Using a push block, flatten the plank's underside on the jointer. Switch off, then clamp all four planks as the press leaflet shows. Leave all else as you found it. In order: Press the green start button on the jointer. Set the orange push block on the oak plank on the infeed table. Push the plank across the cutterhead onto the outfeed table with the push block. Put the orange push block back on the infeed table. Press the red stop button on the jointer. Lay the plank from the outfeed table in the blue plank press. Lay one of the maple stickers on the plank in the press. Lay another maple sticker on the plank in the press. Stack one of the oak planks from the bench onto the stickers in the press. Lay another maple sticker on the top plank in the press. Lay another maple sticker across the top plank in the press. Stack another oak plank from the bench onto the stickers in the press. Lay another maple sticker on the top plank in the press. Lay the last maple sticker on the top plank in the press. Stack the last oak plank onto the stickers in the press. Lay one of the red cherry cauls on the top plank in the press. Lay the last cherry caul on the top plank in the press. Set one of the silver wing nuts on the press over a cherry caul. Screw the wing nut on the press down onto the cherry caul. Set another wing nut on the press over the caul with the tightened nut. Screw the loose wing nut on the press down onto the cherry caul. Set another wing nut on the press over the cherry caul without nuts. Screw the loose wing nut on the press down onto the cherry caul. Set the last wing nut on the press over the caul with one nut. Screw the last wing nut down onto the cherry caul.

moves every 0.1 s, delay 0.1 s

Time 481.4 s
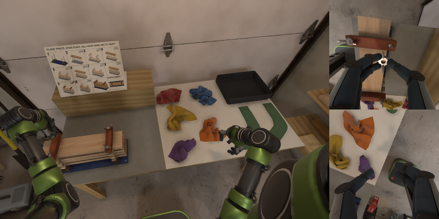C552 R576681335497599514558513420046t500468645i512531646m488531647e547657243 L361679351500600500482500598011t500515644i512487646m488488646e416646268

hold
L504509508500501500500
L506517515500502500500
L506518515
hold
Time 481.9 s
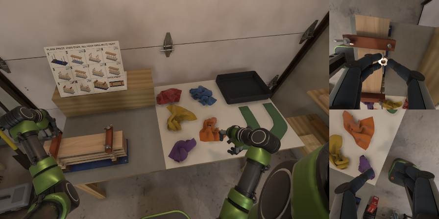C552 R576681335497599514558513420046t500468645i512531646m488531647e547657243 L361682353500600500483500599011t500515644i512487646m488488646e415645269

hold
hold
hold
L493499499
L485500499
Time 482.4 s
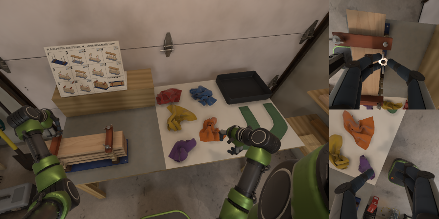C552 R576681335497599514558513420046t500468645i512531646m488531647e547657242 L362684355500600500484500599011t500515644i512487646m488488646e415645270

L478501499
L476501498
L483503498
L490504498
L497505498
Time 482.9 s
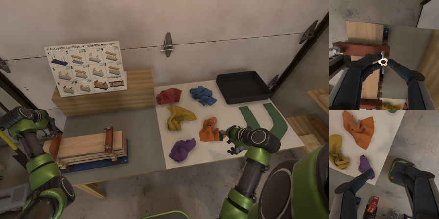C552 R576681335497599514558513420046t500468645i512531646m488531647e547657242 L355685355500600500484500599011t500515644i512487646m488488646e412643271

L500506499
L501506499
L501505499
L501504499
hold
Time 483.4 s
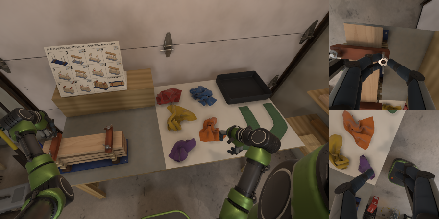C552 R576681335497599514558513420046t500468645i512531646m488531647e547657243 L354687355500600500484500599011t500515644i512487646m488488646e411643271

hold
hold
L500502498
L499500498
L500500497
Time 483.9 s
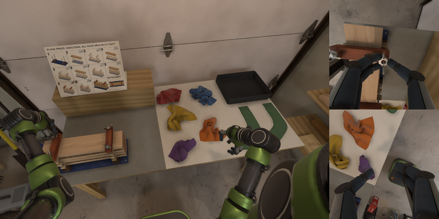C552 R576681335497599514558513420046t500468645i512531646m488531647e547657243 L353687355500600500484500599011t500515644i512487645m488488645e411643272

hold
L502501497
L503501498
L503501499
L503501500
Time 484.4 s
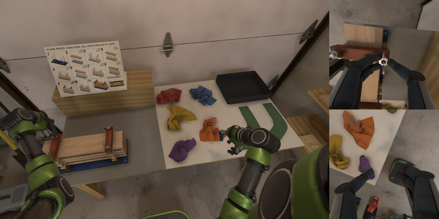C552 R576681335497599514558513420046t500468645i512531646m488531647e547657243 L354687355500600500484500599011t500515645i512487645m488488645e411643271

hold
L502501501
L501501501
L500501501
L499501500
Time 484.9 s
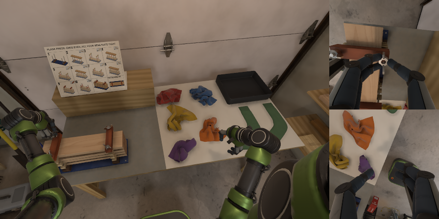C552 R576681335497599514558513420046t500468645i512531646m488531647e547657243 L354687355500600500484500599011t500515645i512487645m488488645e411643272

L498501499
L499501497
hold
L501501497
L502502498
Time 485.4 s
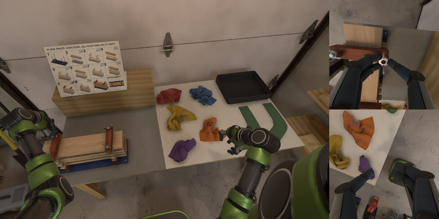C552 R576681335497599514558513420046t500468645i512531646m488531647e547657243 L353687355500600500484500599011t500515645i512487645m488488645e411643271

hold
L502503498
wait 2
L500502497
L499501497i500509497m500506498
L500500496
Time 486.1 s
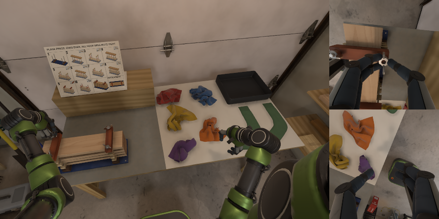C552 R576681335497599514558513420046t500468645i512531646m488531647e547657243 L353687355500600500484500599011t500515645i512487645m488488645e411643271

L501500496
L503501496
L504501497
L504501499
L504501501
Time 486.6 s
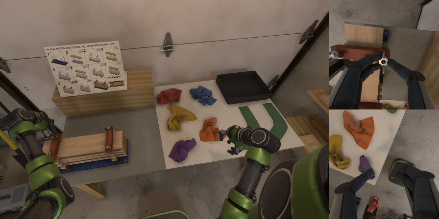C552 R576681335497599514558513420046t500468645i512531646m488531647e547657243 L354687354500600500484500599011t500515644i512487646m488488646e412643271

L502499503
L501498503
L500498503
L499498503
L498499502t500491497i500512496m500509497
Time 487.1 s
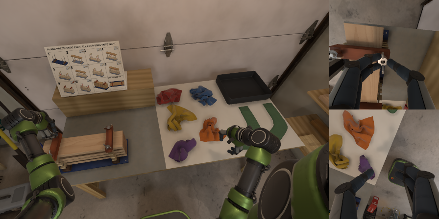C552 R576681335497599514558513420046t500468645i512531646m488531647e547657243 L354688355500600500484500599011t500514644i512485646m488487646e411643272

L497499500
L498499499
L499499498
L500499499
L501500500
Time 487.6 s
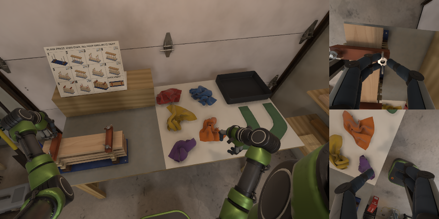C552 R576681335497599514558513420046t500468645i512531646m488531647e547657243 L353688355500600500484500599011t500514645i512486646m488487646e411643272

L502500500
L502501500
hold
hold
hold
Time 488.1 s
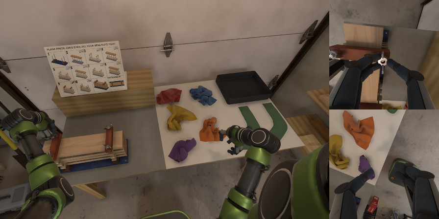C552 R576681335497599514558513420046t500468645i512531646m488531647e547657243 L354688355500600500484500599011t500514645i512486646m488487646e411643271

hold
L501501500t500486494i500516493m500513495
L501503500t500484492i500518492m500515494
L501505500
L501505500500503500500
L501504500500519500500i500518492
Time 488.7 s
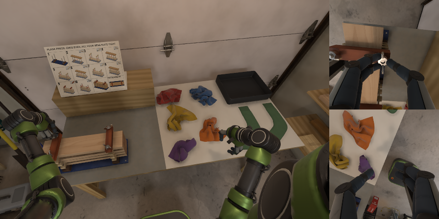C552 R576681335497599514558513420046t500468645i512531646m488531647e547657243 L354689355500600500484500599009t500513644i512486646m488488646e412643271

L501501501500538500500
L501501501500553500500
L501501501501561500500
L501501501501564499500
L501501501502562499500
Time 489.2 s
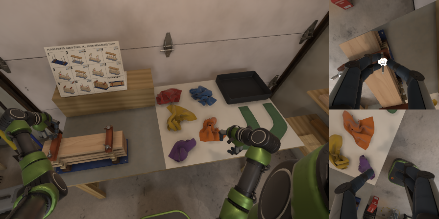C552 R576681335497599514558513420046t500468645i512531646m488531647e547657243 L354690355499600499554502584009t500513644i512486646m488488646e404637276

L501500502502546499500
hold
L500500502501512499500
hold
hold
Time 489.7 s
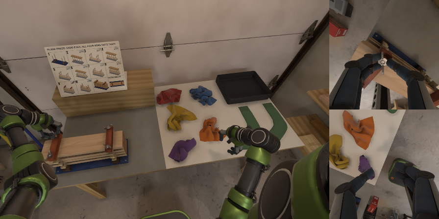C552 R576681335497599514558513420046t500468645i512531646m488531647e547657243 L354690355500600500577500564009t500513644i512486646m488488646e399632281

hold
Lt500488495i500514494m500511495
Lt500496499i500505499m500504499
Lt500501500i500499500m500499500
Lt500502500i500498500m500498500
L500501502t500503500i500497500m500498500
Lt500504500i500497500m500497500
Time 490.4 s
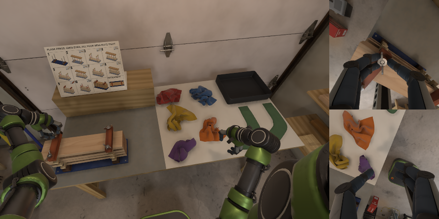C552 R576681335497599514558513420046t500468645i512531646m488531647e547657243 L354690355500600500577500564016t500516644i512482646m488484646e399631281

Lt500513501i500488500m500486500
Lt500514501i500486500m500482500
Lt500511501i500489500m500484499
Li500495500m500494500
Lt500503500m500501500
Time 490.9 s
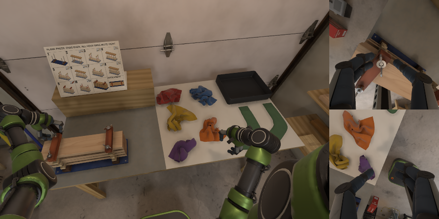C552 R576681335497599514558513420046t500468645i512531646m488531647e547657242 L354690355500600500577500563046t500531645i512469646m488466646e399631280

hold
Lt500501500
L500497497
L498496495
L497494493
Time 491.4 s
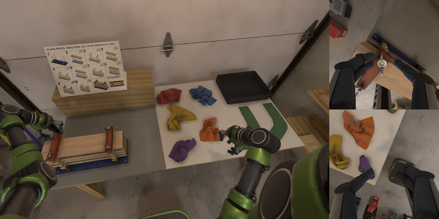C552 R576681335497599514558513420046t500468645i512531646m488531647e547657242 L354689354500600500577500563046t500532645i512469646m488469646e399631280

L497494492
L497494492
L498494492
L500495491
L503497488
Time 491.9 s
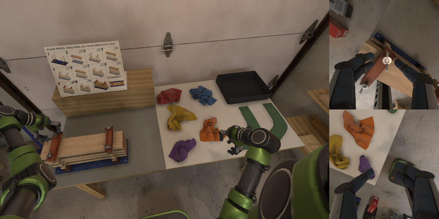C552 R576681335497599514558513420046t500468645i512531646m488531647e547657242 L353688352500600500577500563046t500532645i512469646m488469646e399633278

L503498485
L501499482
L496499480
L490499481
L483499486
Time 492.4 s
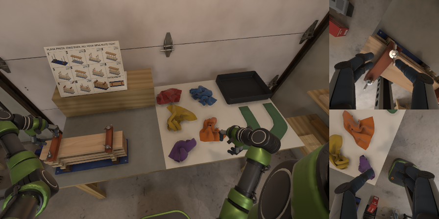C552 R576681335497599514558513420046t500468645i512531646m488531647e547657242 L351687345500600500577500563048t500534646i512469646m488469646e400636274

L479500492
L478500501t500497500
L480499509t500496500
L484499518t500495499
L491500524
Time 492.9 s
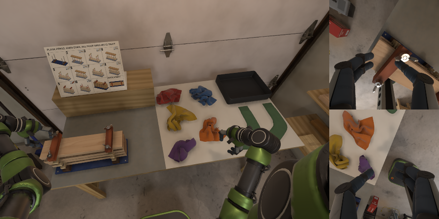C552 R576681335497599514558513420046t500468645i512531646m488531647e547657243 L344688347501600500578499563046t500532645i512469646m488469646e394630278

L501500524t500498500
L511499521
L520499514t500502501
L525499507t500504501
L525500496t500506501
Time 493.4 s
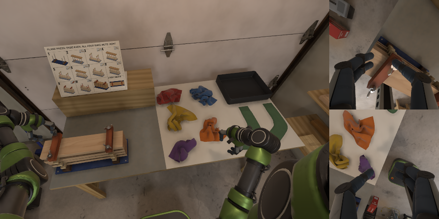C552 R576681335498599514558513420046t500468645i512531646m488531647e547657242 L349688353500600500577500563041t500526645i512469646m488469646e396628280

L524500487t500507501
L516500480t500508501
L509500476t500507501
L497499476
L488500480
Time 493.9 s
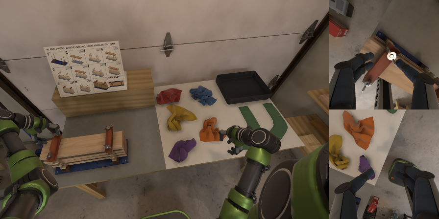C552 R576681335497599514558513420046t500468645i512531646m488531647e547657242 L352688347500600500577500564051t500537646i512469646m488469646e400636274

L481500487t500498500
L478500495t500496500
L479499505
L482499513t500494499
L486499522t500492499
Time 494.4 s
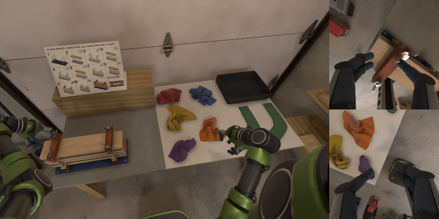C552 R575681335497599514558513420046t500468645i512531646m488531647e546657244 L344688346501600500578499562048t500534646i512469646m488469646e394632277

L491500528t500494499
L504501525
L514500520
L522499511t500503501
L526498502t500505501
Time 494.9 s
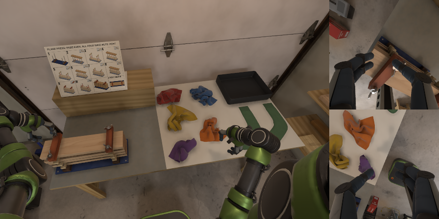C552 R576681335498599514558513420046t500468645i512531646m488531647e548657242 L347688353500600500578500563040t500526644i512469646m488469646e395627280

L525499492t500506501
L522500484t500507501
L513500479t500507501
L504500476t500506501
L493499478
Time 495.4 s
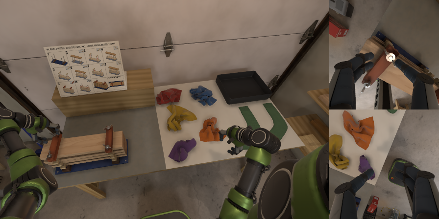C552 R576681335497599514558513420046t500468645i512531646m488531647e547657242 L353688348500600500577500564049t500535646i512469646m488469646e400635275

L485499482
L480500490t500498500
L478500499t500496500
L480500509t500494499
L483499517t500493499
